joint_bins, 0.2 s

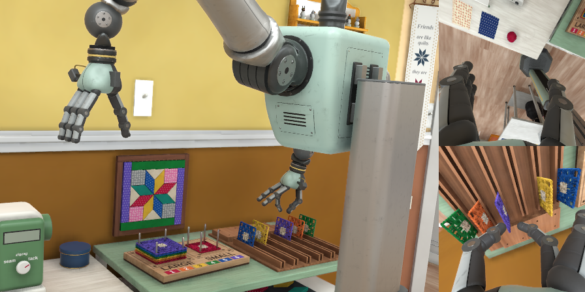R joints 15 75 -38 89 -57 -8 32, 437 -514 144, 17 10 -98, 50 85 18, 19, tips 0 -19 145, 23 102 129, 0 17 147, -23 102 129. L joints 11 124 -7 129 -71 29 -141, 341 444 484, 0 0 -100, 0 -100 0, 126, tips 0 76 145, 23 -74 147, 0 -74 147, -23 -74 147. Torso joints 930. Base. Camera -561 1167 635, 61 -78 -14, -77 -63 8

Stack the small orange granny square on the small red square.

145 123 122 101 105 130 90 38 128 128 128 128 128 128 128 128 128 128 128 128 128 128 128 128 128 128 128 255 128 128 128 128 128 128 128 128 128 128 128 128 128 128 128 128
